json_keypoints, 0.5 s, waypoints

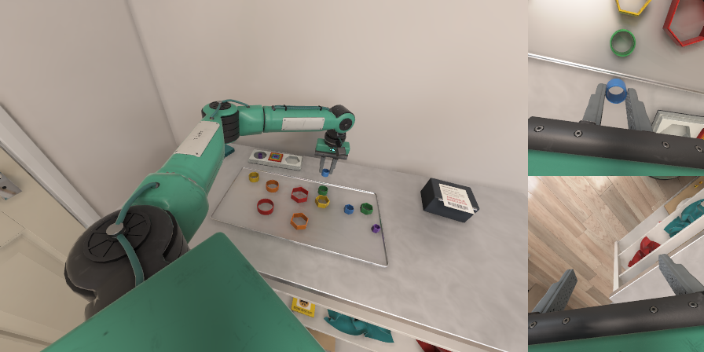R 430 -445 265, 0 0 -100, 0 100 0, 110. L 684 337 74, -1 0 -100, -55 84 0, 27. Base. Head 48 41. Camera 111 62 552, 51 56 -66, 74 -67 0
{"right": {"points": [430.5, -444.7, 385.4, 430.2, -509.5, 265.3, 430.2, -379.5, 265.5]}, "left": {"points": [684.9, 337.3, 193.9, 671.2, 356.9, 74.0, 696.9, 317.5, 73.8]}, "base": [0.0, 0.0, 0.000], "head": [0.836, 0.712]}

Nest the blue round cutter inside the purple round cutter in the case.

{"right": {"points": [430.2, -444.5, 385.4, 430.1, -509.4, 265.3, 430.1, -379.4, 265.4]}, "left": {"points": [638.1, 528.3, 193.2, 625.3, 546.6, 73.3, 648.9, 510.4, 73.1]}, "base": [-0.1, -0.1, 0.000], "head": [0.835, 0.712]}
